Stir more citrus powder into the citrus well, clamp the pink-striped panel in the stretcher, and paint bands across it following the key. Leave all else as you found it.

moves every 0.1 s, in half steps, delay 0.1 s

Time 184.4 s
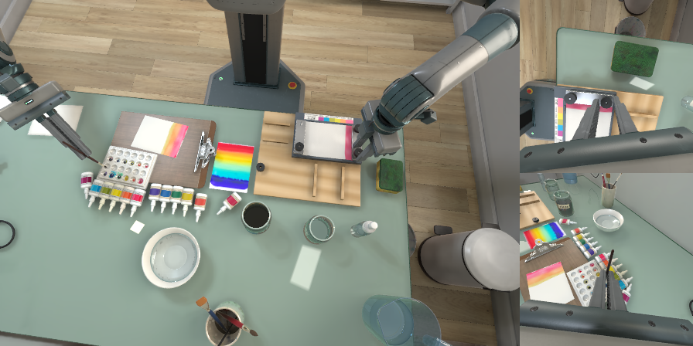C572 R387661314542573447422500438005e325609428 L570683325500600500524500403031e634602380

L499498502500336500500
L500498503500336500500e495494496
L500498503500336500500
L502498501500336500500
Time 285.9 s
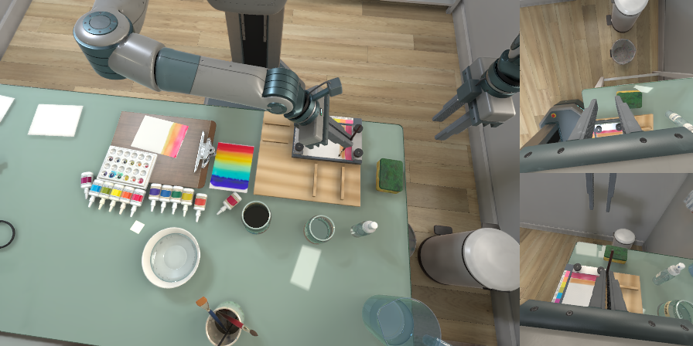C572 R556660322571570492489500401005e426605350 L610653328500600500491500400040e646596404

hold
hold
hold
hold
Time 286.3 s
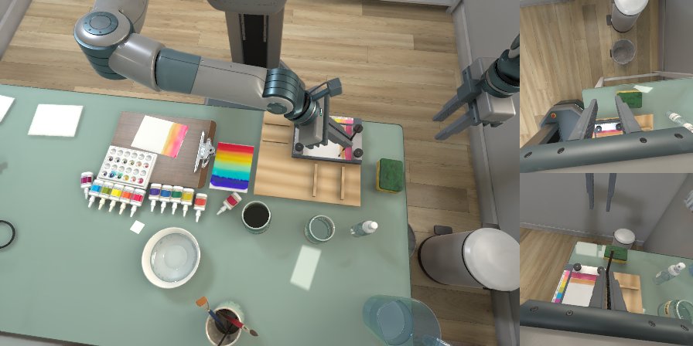C572 R556661322570570492488500401005e426605350 L610653328500600500491500400040e646596404

hold
R497504503
R495510503
R495514503
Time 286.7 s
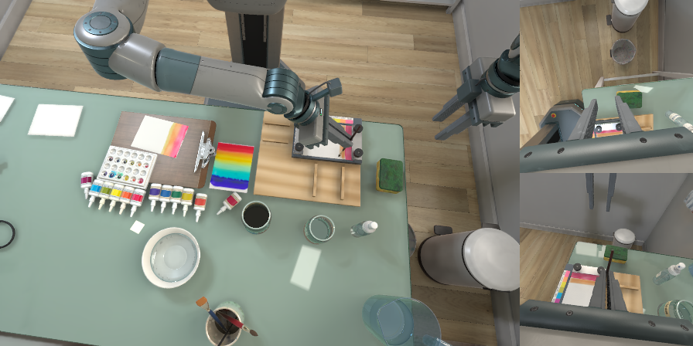C572 R556661322570571492489500401005e426605350 L610653328500600500491500400040e646596404

R496512502
R499508502
R499504504
R500504516
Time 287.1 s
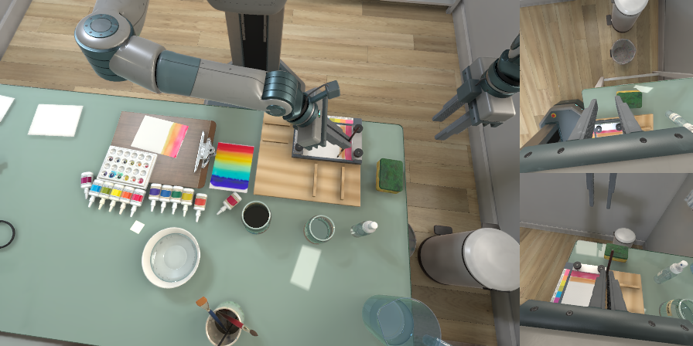C572 R555663322571570492489500401005e426606350 L610653328500600500491500400040e646596404

R503504531
R504504545
R505504556502500501500
R506504562e509478502
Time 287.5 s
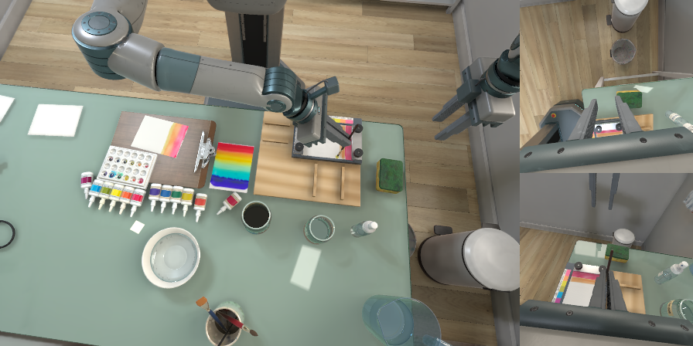C572 R556663325571570491488499401005e425604350 L610653328500600500491500400040e646596404

R506504562e509478502
R506504562e512482502
R506504562e512484502
R505504563
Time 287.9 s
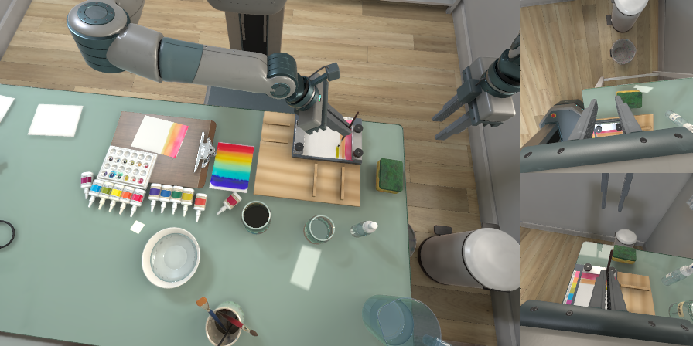C572 R557663333571570490488498401005e426600351 L610653328500600500491500400040e646596404

R505504563
R506504565
R506504562
R507504560
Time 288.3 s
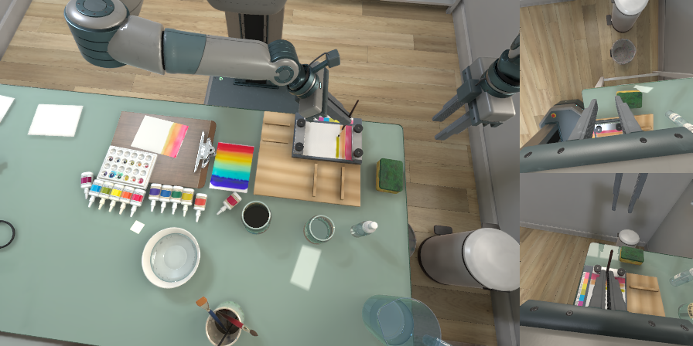C572 R558663341571570490488498401005e427597351 L610653328500600500491500400040e646596404

R505504556
R503504544
hold
R500498516
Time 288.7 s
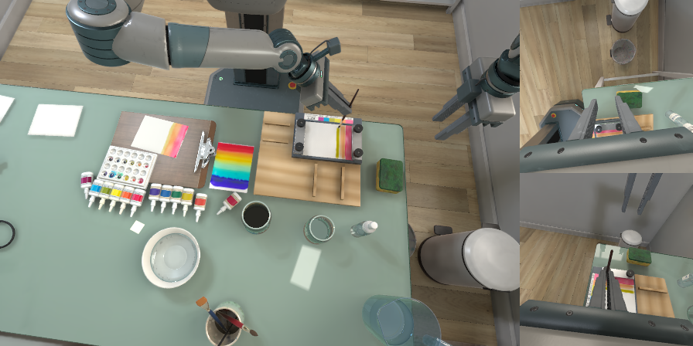C572 R559663349571570490488498401005e428597351 L610653328500600500491500400040e646596404

R498494509e506488502
R492492506e500486503
R486494504e493490502
Re492498501
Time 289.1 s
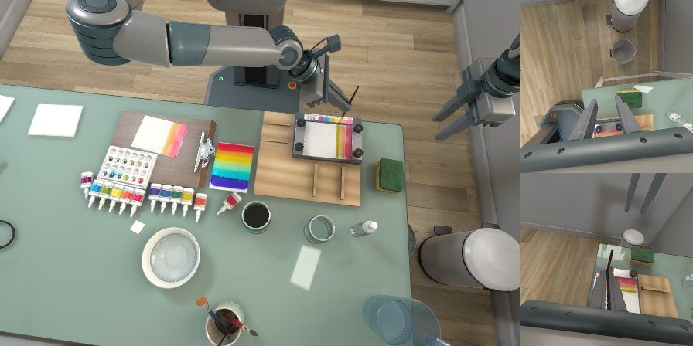C572 R559662350570570491488500401005e428595351 L610653328500600500491500400040e646596404

hold
R495498503
hold
R497498503
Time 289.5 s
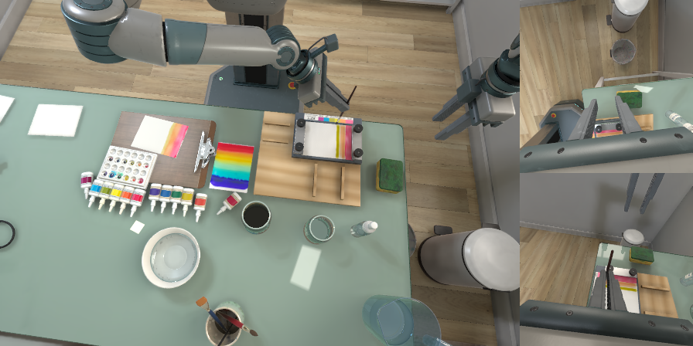C572 R557662350570570491488500401005e427595351 L610653328500600500491500400040e646596404

hold
hold
R497504503
R497508503
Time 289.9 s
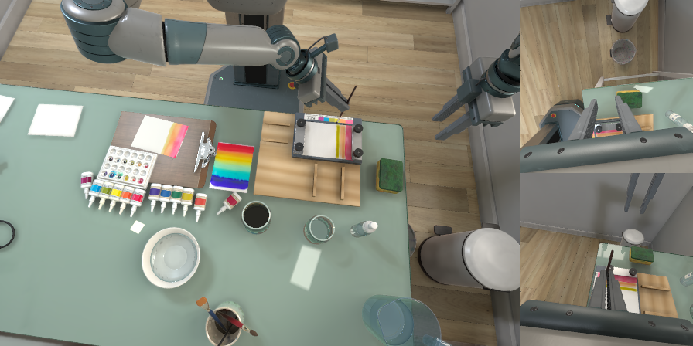C572 R557662350570570491488500401005e427595351 L610653328500600500491500400040e646596404

hold
R498504499
R497504487
R496504473
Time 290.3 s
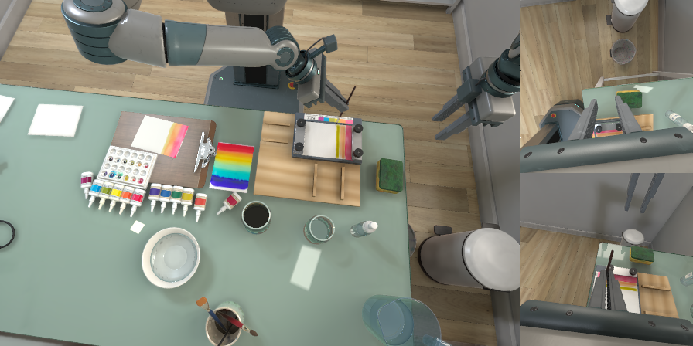C572 R557663350571570491488500401005e426596351 L610653328500600500491500400040e646596404

R493504458
R492504447
R490504443
R490504440
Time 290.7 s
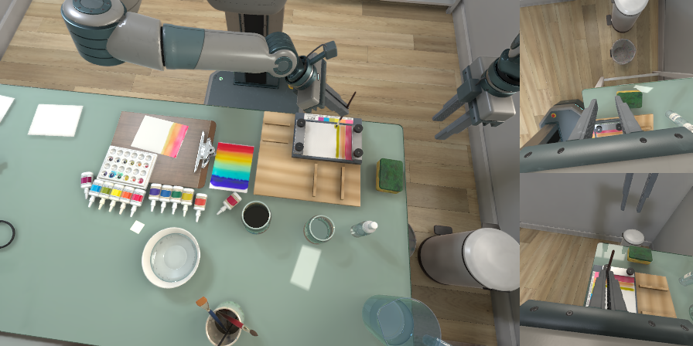C572 R556663345571570493489502401005e425597351 L610653328500600500491500400040e646596404

R490504440
R490504440
R490504440
R488504439
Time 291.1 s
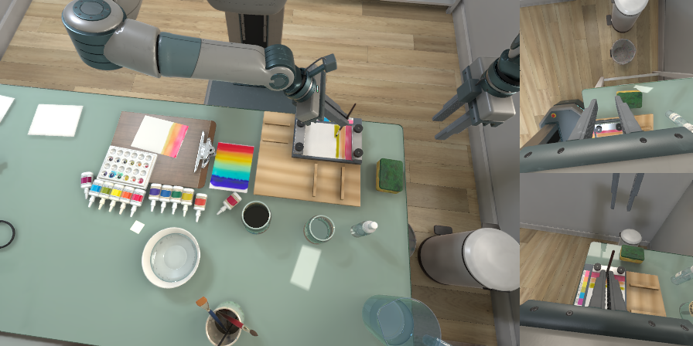C572 R556663338571570493489502401005e424599351 L610653328500600500491500400040e646596404

R490504440e504514498
R489504441
R490504443
R491504448
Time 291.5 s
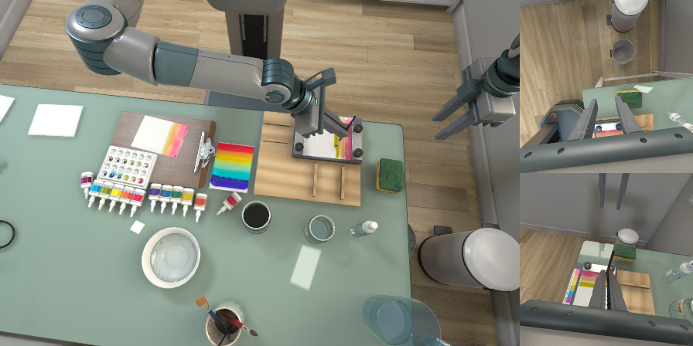C572 R554663328571570493489502401005e424603350 L610653328500600500491500400040e646596404

R493504461
R493502476
R496498489
R497490497
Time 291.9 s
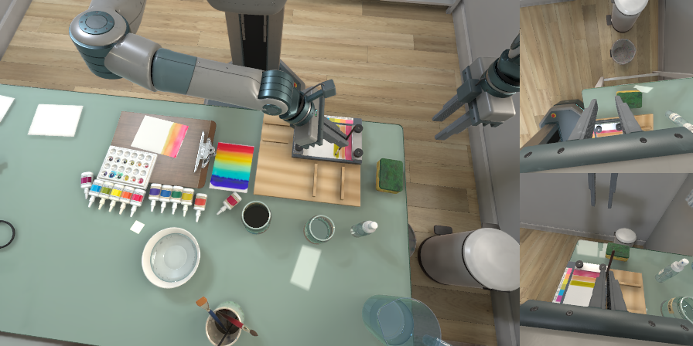C572 R554663323571570493489501401005e424605350 L610653328500600500491500400040e646596404

R497478500
R499468502
R499470504
R497480503
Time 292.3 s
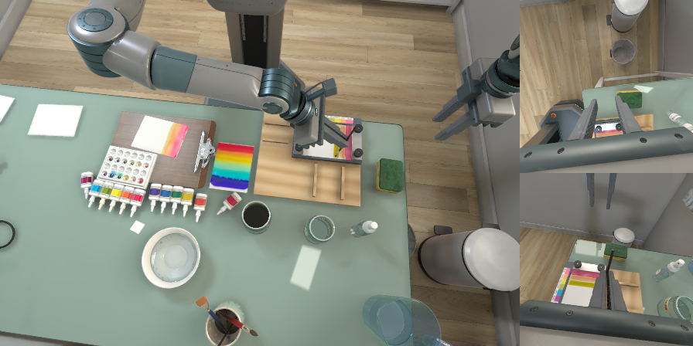C572 R554660323570571491488500401005e424602350 L610653328500600500491500400040e646596404

hold
hold
hold
R499476502
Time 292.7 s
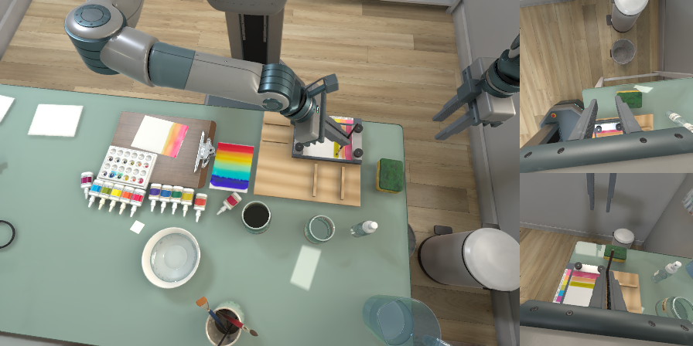C572 R554659323570571491488500401005e424601351 L610653328500600500491500400040e646596404

R493454496500502500500
R468434473500508503500
R435430447502516507500
R403436420504522508500
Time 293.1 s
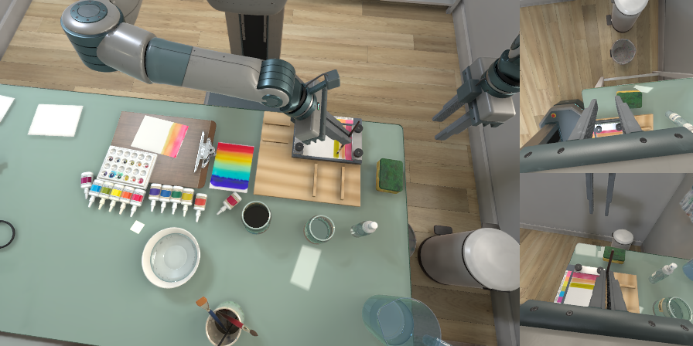C572 R552653321570571490486500401005e422597351 L610653328500600500491500400040e646596404

R383444403504528508500
R372450395504530508500
R367454391502532510500
R366456389502532510500
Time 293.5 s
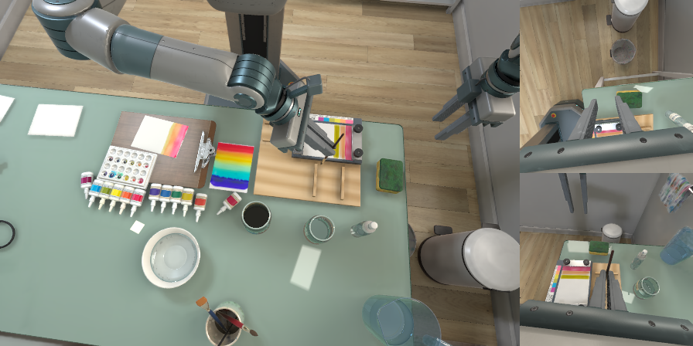C572 R538645308566574484475501403005e415593353 L610653328500600500491500400040e646596404

R364458391501530508500e455470514
R363466390501526508500e455486514
R362478391501520506500e458502510
R373510403
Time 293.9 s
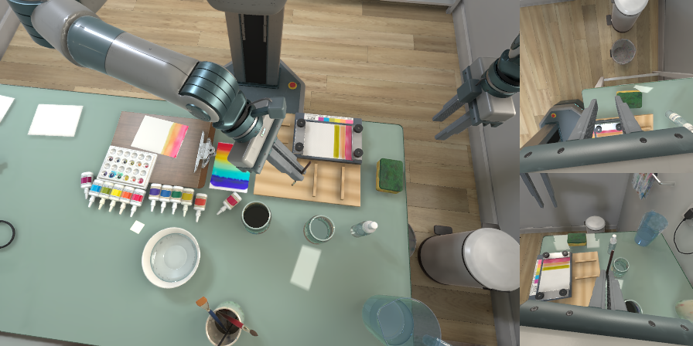C572 R515639289558577474459500409005e405589355 L610653328500600500491500400040e646596404

R391550418
R428594446
R459622471
R482620490
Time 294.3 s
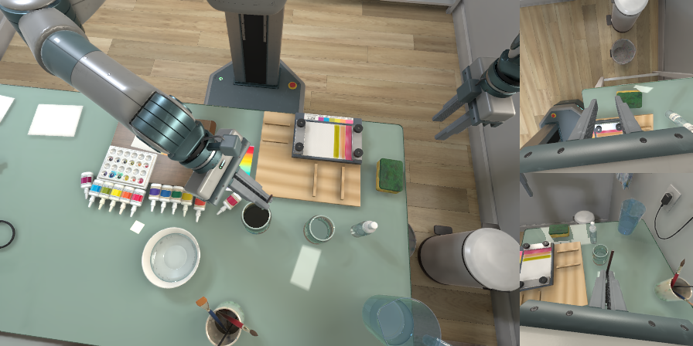C572 R500646277556578472456501410005e400597355 L610653328500600500491500400040e646596404

R491598498
R487564494
R482536488
R494516485
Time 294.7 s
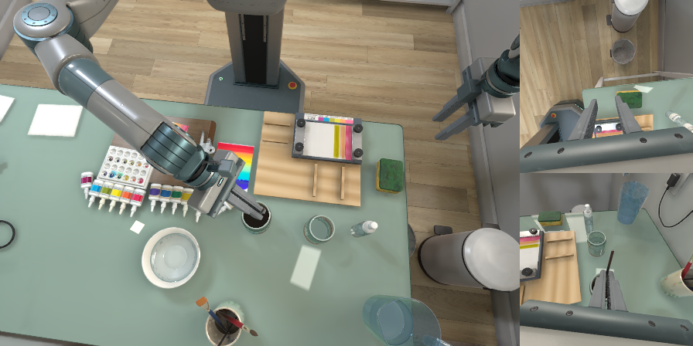C572 R498661275556578472455500411005e399605354 L610653328500600500491500400040e646596404

R513506487
R527500504
R529498521
R512496533
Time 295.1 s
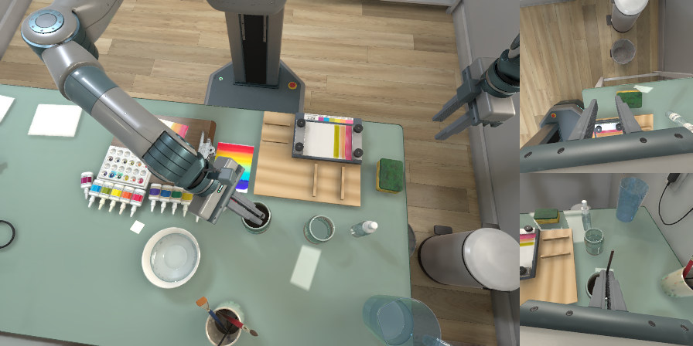C572 R500663274556578472455500410005e402606353 L610653328500600500491500400040e646596404

R492496538
R471498526
R464498509
R470498486
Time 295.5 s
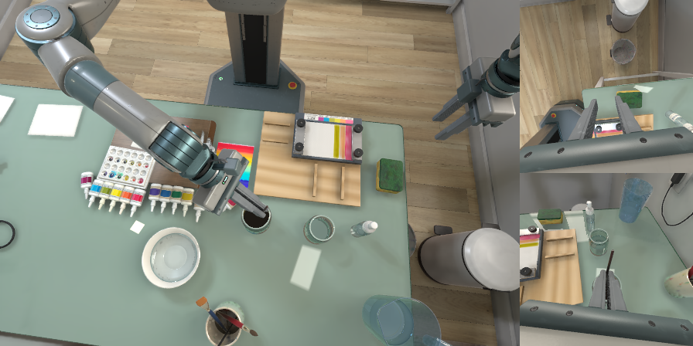C572 R500662278556578472455500411005e398604354 L610653328500600500491500400040e646596404

R484498472
R505498468
R523498475
R524498486
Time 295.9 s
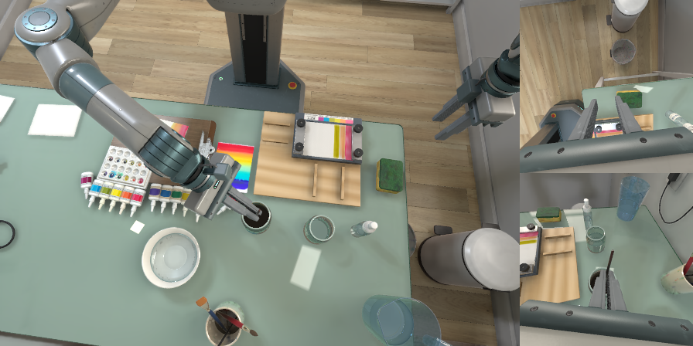C572 R497663274556578472456500410005e400606354 L610653328500600500491500400040e646596404

hold
hold
hold
hold
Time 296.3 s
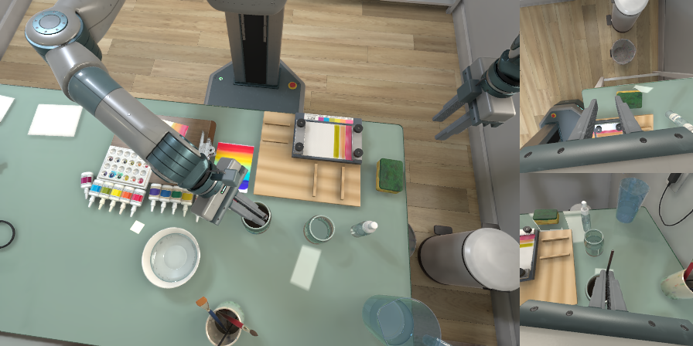C572 R500663273556578472455500411005e402606353 L610653328500600500491500400040e646596404

hold
R509496515
R512496526
R505496538e485484506
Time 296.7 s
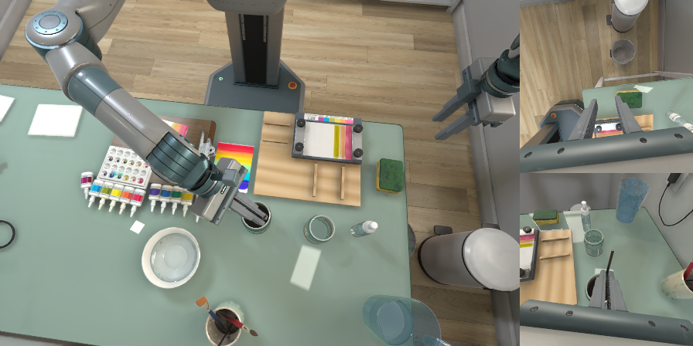C572 R500663273556578472455500411005e402606353 L610653328500600500491500400040e646596404

R489498538
R471498526
R462498508
R467498486
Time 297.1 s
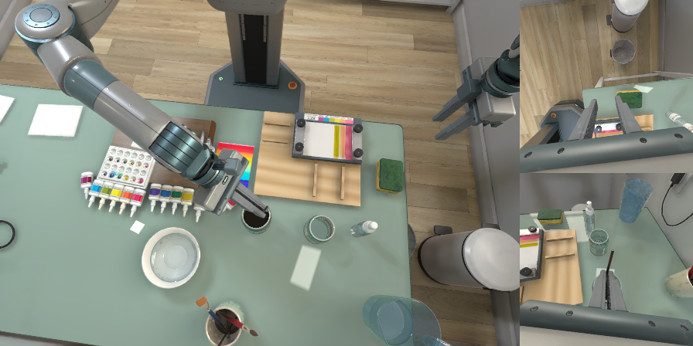C572 R500662278556578472455500411005e399604354 L610653328500600500491500400040e646596404

R482494472
R495476475
R505448488
R507406501
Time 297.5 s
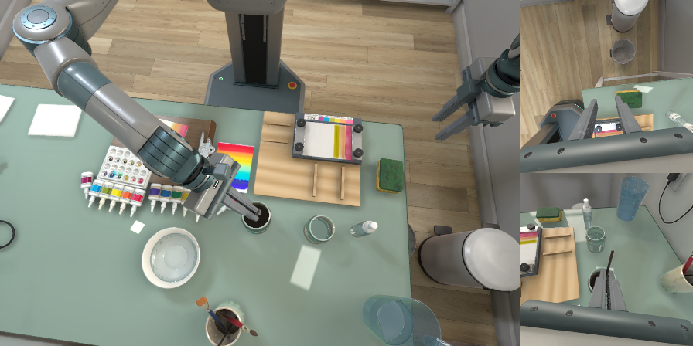C572 R496661275556578472455500410005e399604354 L610653328500600500491500400040e646596404

R504374511
R478370526498506499500
R443390541500510500500
R397434555500514500500
